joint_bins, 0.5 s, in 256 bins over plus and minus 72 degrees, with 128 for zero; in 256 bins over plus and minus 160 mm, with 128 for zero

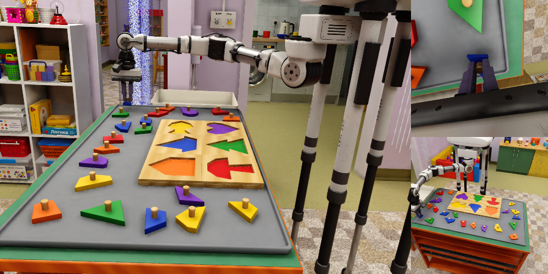R joints 49 96 -92 58 -84 91 -80, 863 -225 55, 0 -1 -100, 100 -1 0, 13. Torso joints 546. Base. Camera 566 1123 388, -2 -94 -34, -100 0 4

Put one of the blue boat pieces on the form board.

135 135 131 167 135 128 211 1 128 128 128 128
